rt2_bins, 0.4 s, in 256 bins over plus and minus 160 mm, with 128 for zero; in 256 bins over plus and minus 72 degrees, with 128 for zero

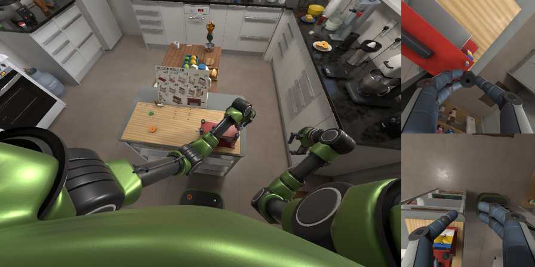R 432 -441 1162, 0 0 -100, -99 -15 0, 36, tips 0 -27 145, 12 26 147, -12 26 147. L 562 -190 1102, 0 0 -100, 54 -84 0, 19, tips 0 20 145, 12 -17 146, -12 -16 147. Base. Head 8 62. Camera 98 5 1825, 46 6 -88, 13 -99 0

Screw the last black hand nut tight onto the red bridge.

0 128 128 128 128 128 128 181 128 128 128 128 128 128 128 128 128 128 129 128 128 128 128 246 128 128 128 128 129 127 128 128 128 128 128 128 128 128
